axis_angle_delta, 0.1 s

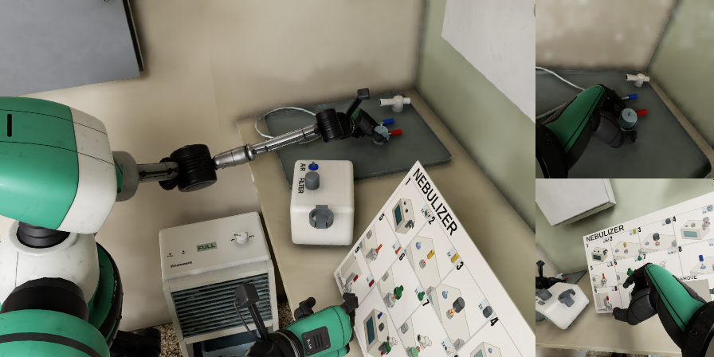R 500 -100 143, 26 81 -52, 96 -19 20, 28, tips 15 17 125, 15 76 125, 6 44 74, -10 40 66, -21 39 60. L 775 483 36, 76 0 -65, 0 -100 0, 33, tips 15 -14 124, 15 -80 125, 7 -44 74, -10 -40 66, -21 -39 60. Base. Camera 363 -643 867, 8 77 -64, 99 -15 -7

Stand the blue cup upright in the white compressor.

right position: 0.0 0.0 0.0; gripper: 2.9; thumb: 0.0 0.0 0.0; index: 0.0 0.0 0.0; middle: 0.0 0.0 0.0; ring: 0.0 0.0 0.0; little: 0.1 0.0 0.0
left position: 0.0 0.0 0.0; gripper: 3.0; thumb: 0.0 -0.3 0.0; index: 0.0 0.3 0.0; middle: 0.0 0.0 0.0; little: 0.0 0.0 0.0
base: 0.0 0.0 0.0
